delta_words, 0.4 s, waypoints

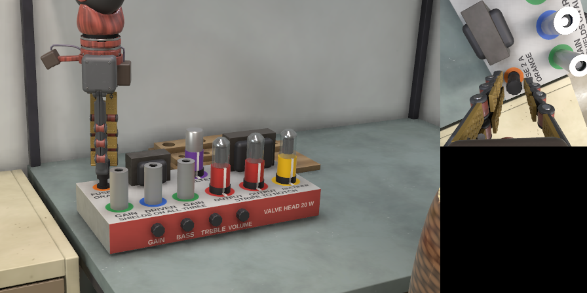R -182 399 1120, 0 100 -1, 6 -1 -100, 31. Base. Camera 505, 1 32 95, 100 -3 0

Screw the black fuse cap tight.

R up 1 ccw 47 B500500500
